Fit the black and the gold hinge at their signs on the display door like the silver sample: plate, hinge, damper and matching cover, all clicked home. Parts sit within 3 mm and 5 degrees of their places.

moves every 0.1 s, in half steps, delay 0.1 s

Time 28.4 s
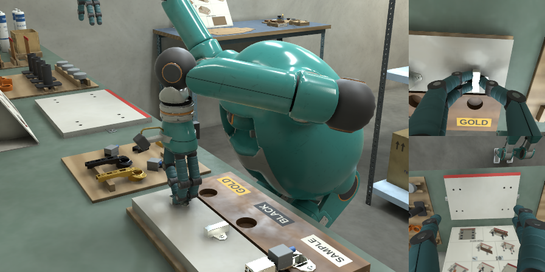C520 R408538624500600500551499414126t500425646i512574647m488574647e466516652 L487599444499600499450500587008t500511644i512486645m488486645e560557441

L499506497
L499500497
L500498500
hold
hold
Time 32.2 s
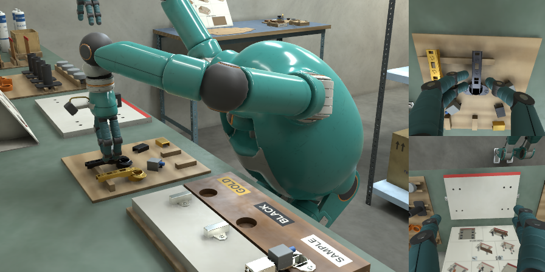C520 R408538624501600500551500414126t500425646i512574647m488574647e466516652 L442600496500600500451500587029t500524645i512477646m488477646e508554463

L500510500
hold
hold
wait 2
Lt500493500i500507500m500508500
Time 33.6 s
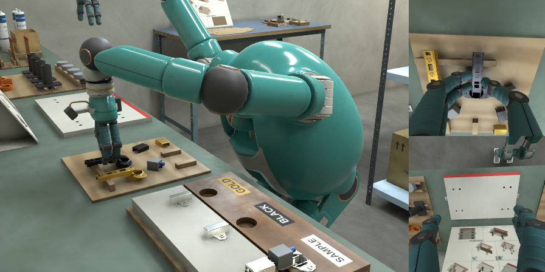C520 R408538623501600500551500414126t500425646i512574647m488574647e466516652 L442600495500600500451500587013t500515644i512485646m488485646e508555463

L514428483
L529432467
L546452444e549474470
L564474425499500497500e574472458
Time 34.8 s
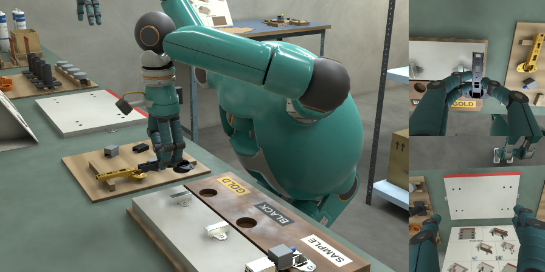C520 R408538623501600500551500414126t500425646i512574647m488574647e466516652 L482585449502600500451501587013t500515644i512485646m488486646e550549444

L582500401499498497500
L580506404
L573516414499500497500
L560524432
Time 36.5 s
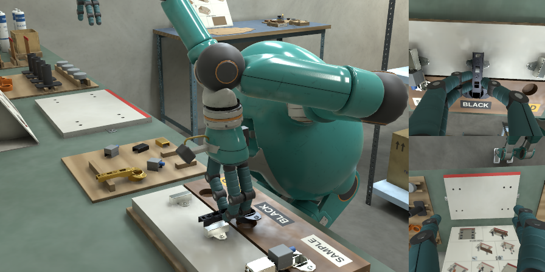C520 R408538623501600500551500414126t500425646i512574647m488574647e466516652 L509593418504600500451503587013t500515644i512485646m488486646e574554442

L503508499499500502500
L500510500
L500512500
L500510500
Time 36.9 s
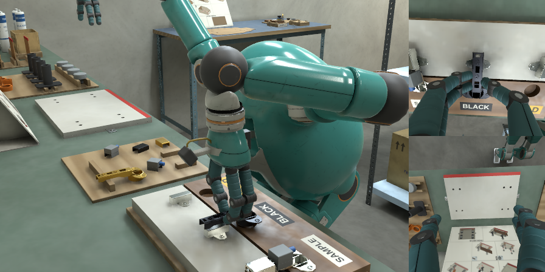C520 R408538623501600500551500414126t500425646i512574647m488574647e466516652 L509595418503600499451503587013t500515644i512485646m488486646e575555443

L500506500
hold
hold
hold
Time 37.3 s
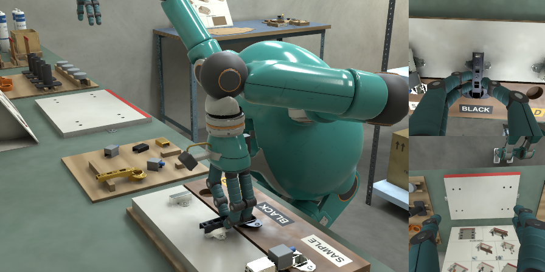C520 R408538623501600500551500414126t500425646i512574647m488574647e466516652 L509597418503600499451503587013t500515644i512485646m488486646e576555443

L500506500t500477488i500518492m500519491
L500516500t500465478i500528486m500529485
L500522500t500464476i500529485m500530483
L500526500t500465477i500529485
L501532498m500530484
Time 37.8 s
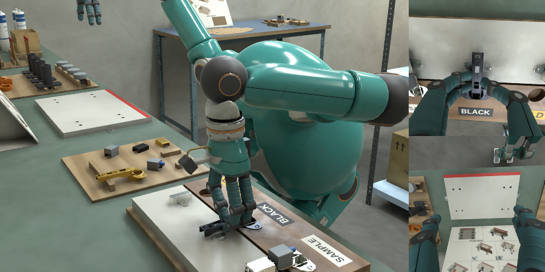C520 R408538624500600500551500414126t500425646i512574647m488574647e466516652 L509598419503600498451503587011t500514644i512486645m488486645e576555443

L501536498
L501536498
L501534498
L501520498
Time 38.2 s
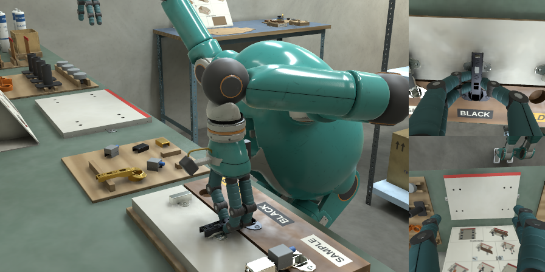C520 R408538624500600500551499414126t500425646i512574647m488574647e466516652 L509599419502600498451503587011t500513643i512485645m488486645e577555443

L501506498
L501498498
L501494498
L501494498
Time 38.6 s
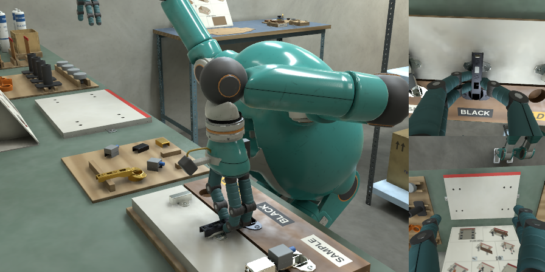C520 R408538624501600500551500414126t500425646i512574647m488574647e466516652 L509599419503600498451503587011t500514643i512485645m488486645e576556443

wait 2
L501496498t500481491i500516494m500516494
Lt500500499i500501500m500501500
Lt500501500i500499500m500499500
Lt500502500i500497500m500497500
L500496500t500502500i500496500m500496500
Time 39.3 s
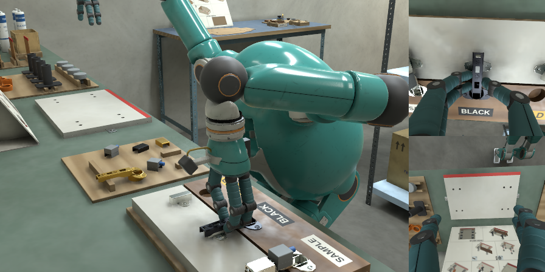C520 R408538623500600500551500414126t500425646i512574647m488574647e466516652 L509598418503600499451503587015t500517644i512484646m488485646e576555443

L500494500t500502500i500496500m500496500
L500480500
L498466503t500501500i500498500m500498500e493488503
L490454512t500503500i500498500m500498500
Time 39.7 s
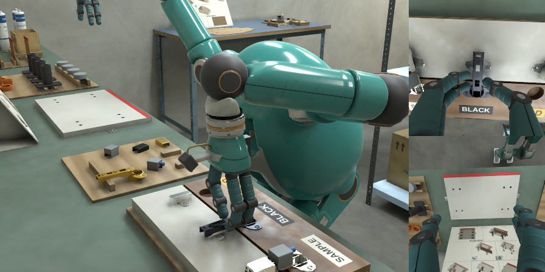C520 R408538623501600500551500414126t500425646i512574647m488574647e466516652 L509596418503600499451503587021t500519644i512480646m488481646e576555443

L478452522t500504501i500498500m500497500
L462468540
L447488558t500502501i500499500
L432498575502500501500
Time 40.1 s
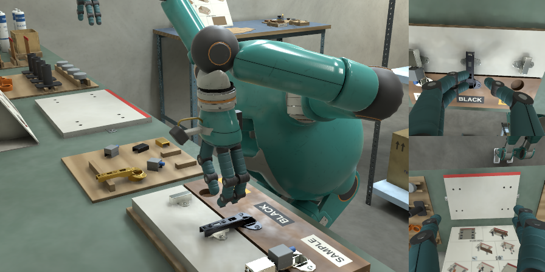C520 R408538624501600500551500414126t500425646i512574647m488574647e466516652 L504587423503600499451503587027t500522645i512478646m488478646e571552443

L421502587t500501500i500499500
L417502589501500503500t500501500e432486505
L416500591
L418498592
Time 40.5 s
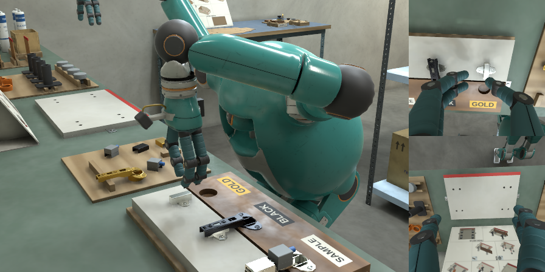C520 R408538623501600500551500414126t500425646i512574647m488574647e466516651 L488587441502600499451502587029t500524645i512477646m488477646e558551443

L417502594502500501500
L417502589
L417504589e414490532
L424514582501500503500e426492532
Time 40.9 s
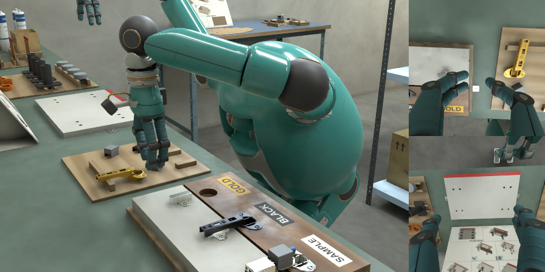C520 R408538623501600500551500414126t500425646i512574647m488574647e466516651 L470587461502600499451501587030t500524645i512477646m488477646e539549447

L434526571
L450536553
L467540536502500501500
L483534518
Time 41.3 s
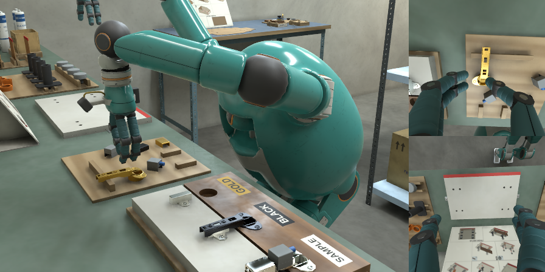C520 R408538624501600500551500414126t500425646i512574647m488574647e466516652 L455592476501600499451501587030t500524645i512477646m488477646e524549454

L493524507
L499512502
hold
L500500500
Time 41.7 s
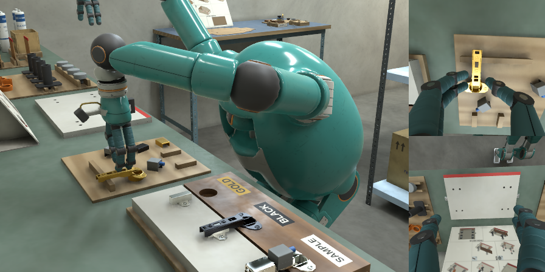C520 R408538623501600500551500414126t500425646i512574647m488574647e466516652 L453597479501600500451500587030t500524645i512477646m488477646e521551454

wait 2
L498510499
L498518496500498500500
L499522497
L501518498
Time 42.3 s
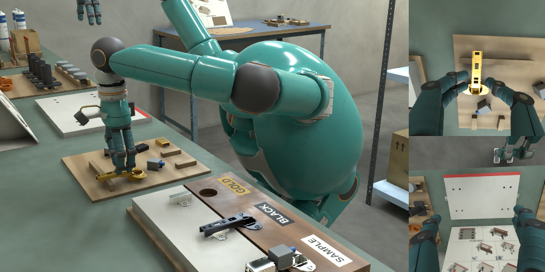C520 R408538624501600500551500414126t500425646i512574647m488574647e466516652 L453599479501600500450500587030t500524645i512477646m488477646e521552454

L500512500
hold
hold
hold
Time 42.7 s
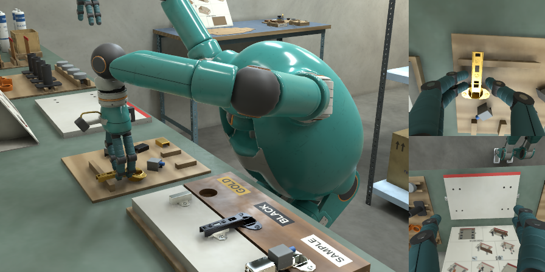C520 R408538624501600500551500414126t500425646i512574647m488574647e466516652 L453602479501600500450500587030t500524645i512477646m488477646e521554453

hold
Lt500492500i500507500m500507500
Lt500488500i500511500m500511500
Lt500492500i500508500m500508500
Lt500496498i500503499m500503499
Lt500492495i500505497m500506497
